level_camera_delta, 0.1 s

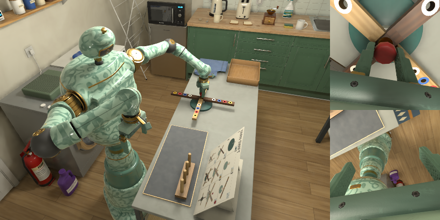R -139 685 619, 0 100 0, -52 0 -86, 110. L 241 1029 1373, -1 100 1, 24 2 -97, 34. Base. Camera 1127, -2 65 76, 100 3 0

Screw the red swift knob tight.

R500500500 L500500499499558502466 B500500500
